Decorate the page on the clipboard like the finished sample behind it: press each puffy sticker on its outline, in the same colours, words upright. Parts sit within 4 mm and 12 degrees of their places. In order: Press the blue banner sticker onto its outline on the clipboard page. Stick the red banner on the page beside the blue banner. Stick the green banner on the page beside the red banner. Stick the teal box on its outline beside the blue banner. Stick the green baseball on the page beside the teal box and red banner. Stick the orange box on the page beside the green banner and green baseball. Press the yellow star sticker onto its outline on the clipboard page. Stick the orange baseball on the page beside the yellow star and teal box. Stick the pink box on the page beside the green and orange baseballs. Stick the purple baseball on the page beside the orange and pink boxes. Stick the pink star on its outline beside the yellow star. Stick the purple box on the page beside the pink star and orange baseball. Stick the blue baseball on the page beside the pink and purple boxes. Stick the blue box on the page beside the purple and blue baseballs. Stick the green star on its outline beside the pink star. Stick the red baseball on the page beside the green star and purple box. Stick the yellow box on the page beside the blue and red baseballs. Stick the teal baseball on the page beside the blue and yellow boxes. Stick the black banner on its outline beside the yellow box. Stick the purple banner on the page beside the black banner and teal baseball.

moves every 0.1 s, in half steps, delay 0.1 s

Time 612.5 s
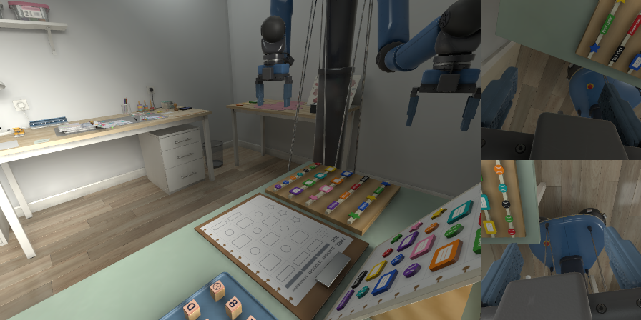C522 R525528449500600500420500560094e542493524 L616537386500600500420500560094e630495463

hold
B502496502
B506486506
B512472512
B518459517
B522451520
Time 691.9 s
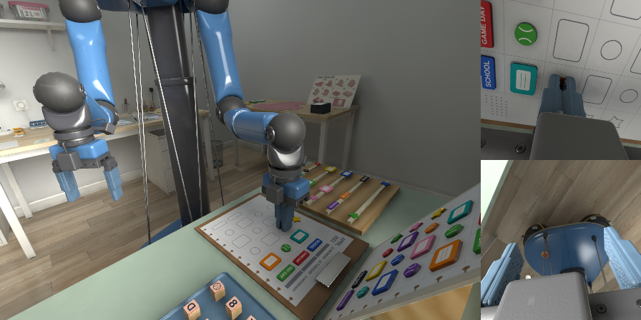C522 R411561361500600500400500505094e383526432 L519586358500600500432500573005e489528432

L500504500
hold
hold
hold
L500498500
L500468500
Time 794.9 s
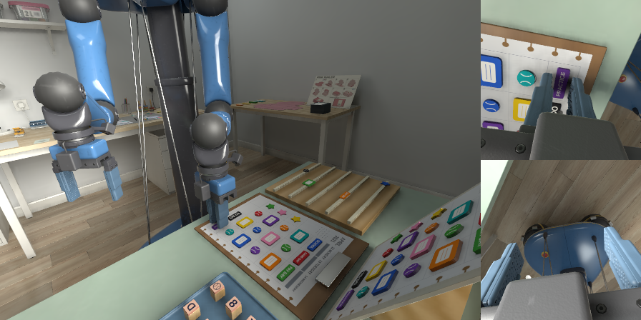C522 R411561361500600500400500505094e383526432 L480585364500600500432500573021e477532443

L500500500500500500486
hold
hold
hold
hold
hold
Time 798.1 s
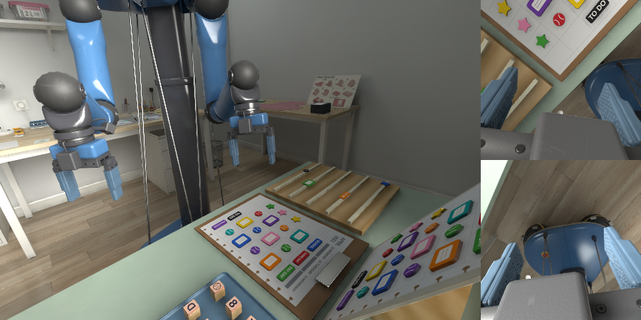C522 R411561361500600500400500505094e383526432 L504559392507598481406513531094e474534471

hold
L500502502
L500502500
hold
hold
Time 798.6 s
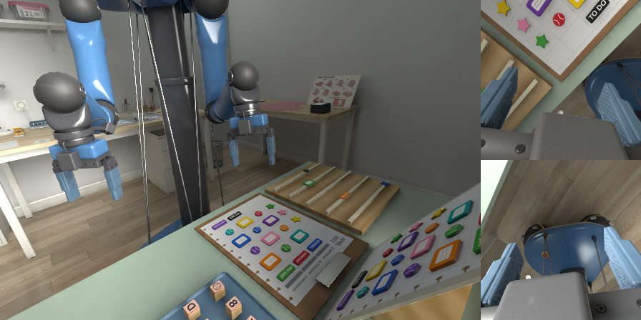C522 R411561361500600500400500505094e383526432 L504559392507598481406513531094e474534471

hold
hold
hold
hold
hold
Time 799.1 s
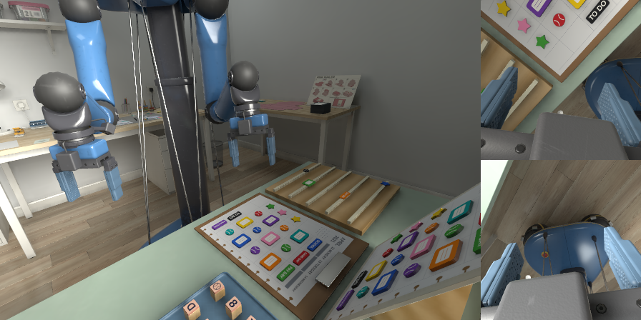C522 R411561361500600500400500505094e383526432 L504559392507598481406513531094e474534471

hold
hold
hold
hold
hold
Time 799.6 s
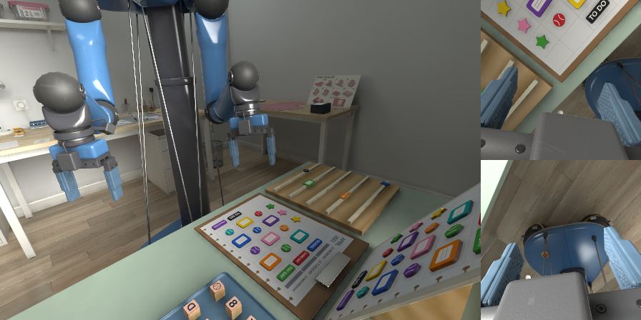C522 R411561361500600500400500505094e383526432 L504559392507598481406513531094e474534471

done
